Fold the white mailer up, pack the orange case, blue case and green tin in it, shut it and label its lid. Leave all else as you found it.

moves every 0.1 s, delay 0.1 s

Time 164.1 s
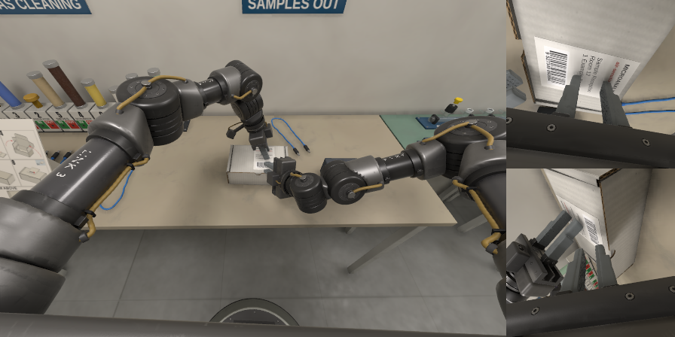C550 R508624356460548578498585447015e600566318 L509630376531595500503499600028e450553329 E502549

R512493492495502497500e492466508
R514491496494503495500e480456512
R516492497493504495500
R517491499493504495500
R517491499493504494500
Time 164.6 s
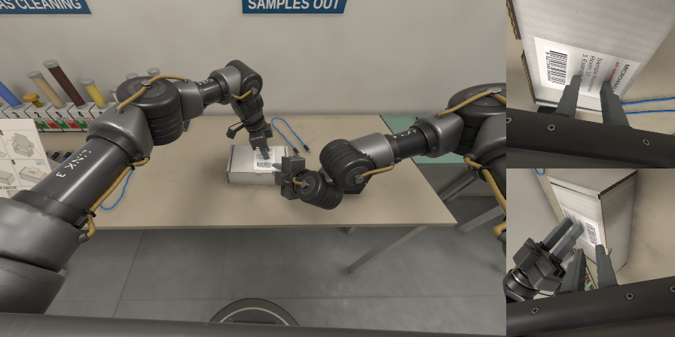C550 R514619351466556575501580440015e597552321 L509630376531595500503499600028e450553329 E502549

R524486495489505491500 L499502500
R535478491484508488500 L499496500
R540474489483510486500 L499492493
R536476489485509487500 L499490484
R523484491490506492500 L499495477e474497504
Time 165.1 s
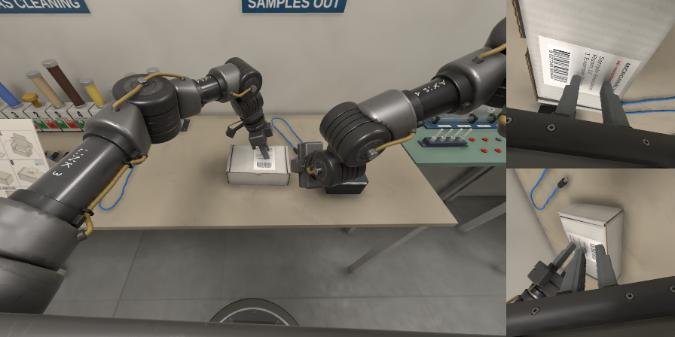C550 R529610347484575564506565425015e589526319 L509628374531595499503500600028e448552329 E502549

L498502476
R503499500 L499508483
L500511492
L500510498
L500507500
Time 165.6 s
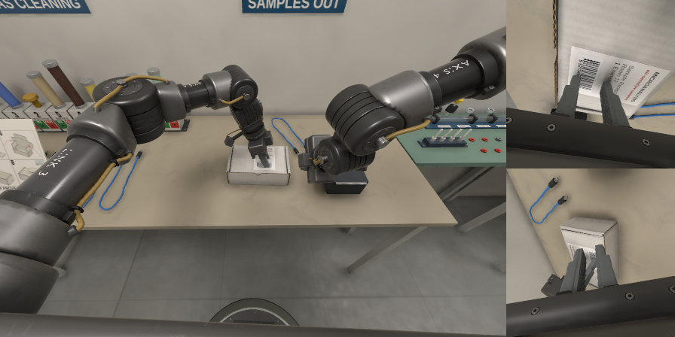C550 R533608345490580559506560420015e589519316 L508630366531595499503500600028e439554330 E502549

hold
L500506500
hold
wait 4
R500501502
hold
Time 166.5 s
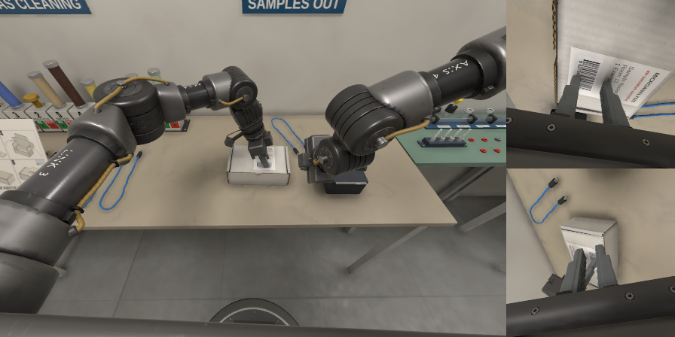C550 R533608346490580560506560420015e589519317 L508630367531595500503499600028e439554331 E502549

R500501502
hold
hold
R500501501500500499540 L496485499499500500532
R500501501500500499540 L489465497e485475501
R500500500500500500540 L472456495e467467500
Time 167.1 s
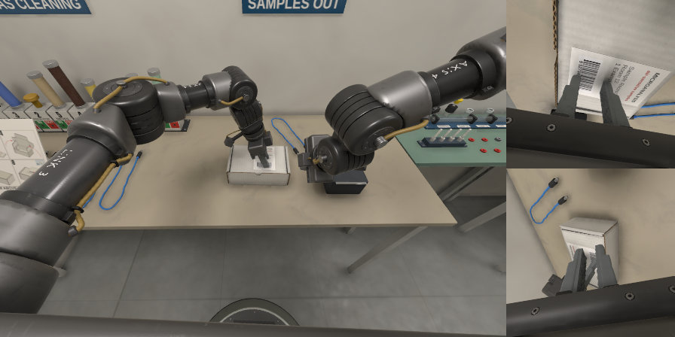C550 R533608346490580559507560420015e589519317 L508629366531595499503499600028e438553330 E502549

R499499498500500500540 L456464490e452472498
R499499499500500500530 L447472488e446473494
L446474489e445474490
L452477490
L464481492
